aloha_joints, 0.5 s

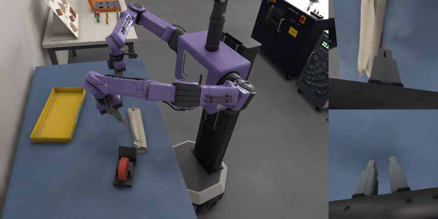R joints 122 62 68 122 -40 -107 90, 421 -227 92, 0 0 -100, 0 100 0, 24. L joints 112 6 63 61 -4 -124 -14, 512 40 95, -36 10 -93, 89 -24 -38, 2. Torso joints 694. Base. Camera 727 767 844, -37 -63 -68, -88 47 5
[1.958, 0.101, 1.101, 1.070, -0.064, -2.157, -0.252, 0.02, 2.131, 1.083, 1.180, 2.122, -0.704, -1.861, 1.579, 0.25, 0.694, 0.000, 0.000, 0.000]

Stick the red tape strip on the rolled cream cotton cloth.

[1.945, 0.144, 1.096, 1.166, -0.136, -2.069, -0.268, 0.00, 2.131, 1.083, 1.180, 2.121, -0.704, -1.861, 1.579, 0.25, 0.694, 0.000, 0.000, 0.000]
